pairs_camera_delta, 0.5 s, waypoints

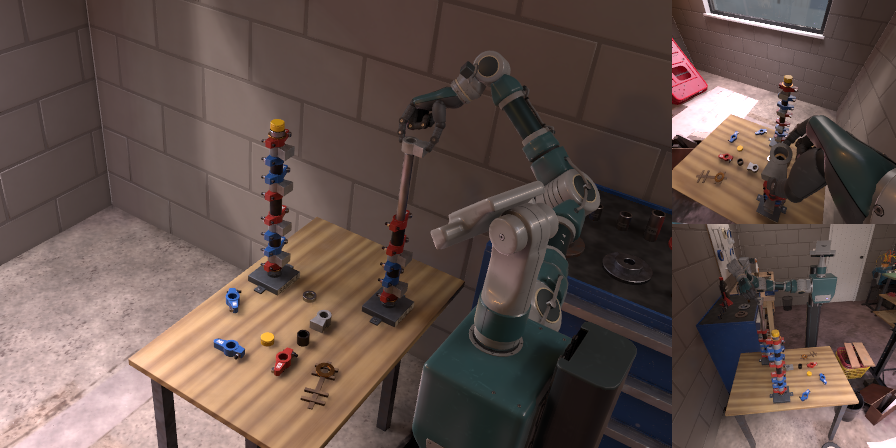R 176 -183 1622, -31 94 14, -85 -34 39, 33, tips 15 14 124, 14 78 125, 6 45 63, -10 42 56, -22 41 51. Base. Camera 1248, 6 -82 -57

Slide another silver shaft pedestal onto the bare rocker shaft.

position x=-2 y=+20 z=+13 rotation rx=-0.1 ry=-0.1 rz=+0.1 grip=-15 thumb thumb_x=+1 thumb_y=+28 thumb_z=-6 index index_x=+4 index_y=-28 index_z=-7 middle middle_x=+0 middle_y=+0 middle_z=+0 ring ring_x=+0 ring_y=+1 ring_z=-1 little little_x=+0 little_y=+1 little_z=+0 | base forward=+0 left=+0 turn_left=+0.0
